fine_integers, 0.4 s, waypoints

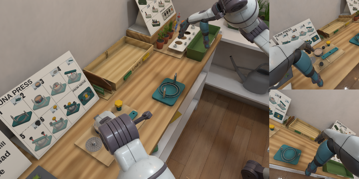R 691 -47 1207, 0 0 -100, 100 0 0, 119, tips 21 -13 152, 30 130 154, 6 130 155. L 654 532 1090, -2 -23 -97, -99 12 -1, 119, tips 21 14 152, 34 -129 154, 9 -130 154. Camera 316 822 1756, 47 -54 -70, -76 -65 0
69079,-4708,120667,22220,22197,11,11900,2126,-1347,15194,2996,12956,15362,572,13024,15452,65386,53244,108995,19645,-22207,2404,11900,2134,1370,15187,3399,-12940,15368,895,-13005,15449

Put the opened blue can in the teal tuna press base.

69211,-4656,120587,22223,22210,2,11900,2126,-1344,15195,2996,12954,15362,572,13022,15453,77681,46765,100862,17991,-24427,1438,11900,2135,1351,15194,3403,-12943,15367,837,-13008,15449
